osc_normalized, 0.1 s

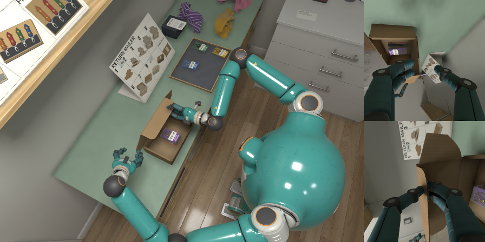R 554 -64 1074, 96 -5 -26, -26 1 -97, 0, tips 0 -8 143, 12 6 146, -12 6 146. L 605 201 1090, 32 -65 -69, 94 17 28, 40, tips 0 29 146, 12 -28 147, -12 -28 147. Base. Camera 228 366 2032, 23 -37 -90, -90 -43 -5

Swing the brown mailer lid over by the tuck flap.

[0.008, 0.000, 0.048, 0.003, 0.098, 0.002, 1.00, 0.000, -0.005, 0.007, 0.000, -0.009, -0.006, 0.000, 0.000, 0.000, 0.000, 0.000, 0.000, 0.000, 0.000, 0.000, 0.36, 0.000, 0.000, 0.000, 0.000, 0.000, 0.000, 0.000, 0.000, 0.000, 0.000, 0.000, 0.000]
